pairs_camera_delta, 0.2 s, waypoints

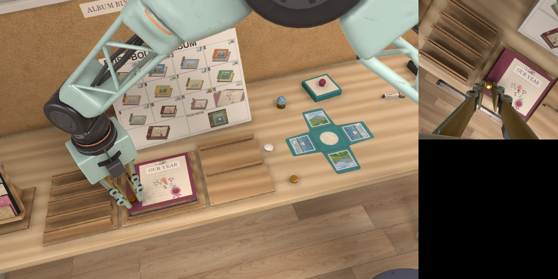R -210 152 849, 11 64 76, 79 -52 32, 20. Base. Camera 778, -11 -64 -76

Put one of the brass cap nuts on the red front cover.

position x=-2 y=+1 z=+0 rotation rx=+2.2 ry=+13.4 rz=+15.8 grip=-20 | base forward=+0 left=+0 turn_left=+0.0
